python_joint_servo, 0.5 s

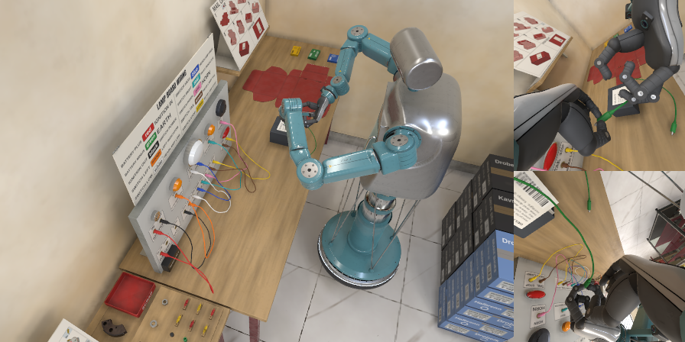R joints 95 43 -108 133 15 -36 -52, 454 -9 263, 89 46 -4, -35 62 -70, 13, tips 18 27 106, 17 67 108, 6 43 74. L joints 74 27 -64 99 69 -70 5, 497 26 223, 0 0 -100, -51 86 -1, 1, tips 18 -35 106, 19 -56 108, 7 -44 63. Torso joints 354. Base. Camera 242 1184 1329, 20 -61 -77, -95 -32 0
right.servo_j([1.660, 0.743, -1.885, 2.319, 0.263, -0.631, -0.906])
right.gripper.move(0.013)
right.move_thumb(0.018, 0.027, 0.106)
right.move_index(0.017, 0.067, 0.108)
right.move_middle(0.006, 0.043, 0.074)
left.servo_j([1.287, 0.474, -1.122, 1.733, 1.209, -1.230, 0.095])
left.gripper.move(0.001)
left.move_thumb(0.018, -0.035, 0.106)
left.move_index(0.019, -0.056, 0.108)
left.move_middle(0.007, -0.044, 0.063)
torso.move(0.354)
base.move(0.000, 0.000, 0.000)

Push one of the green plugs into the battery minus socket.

right.servo_j([1.646, 0.729, -1.878, 2.316, 0.226, -0.602, -0.923])
right.move_middle(0.006, 0.043, 0.075)
left.servo_j([1.288, 0.473, -1.121, 1.729, 1.212, -1.232, 0.090])
left.gripper.move(0.000)
left.move_thumb(0.018, -0.041, 0.103)
left.move_index(0.020, -0.050, 0.104)
left.move_middle(0.007, -0.045, 0.063)
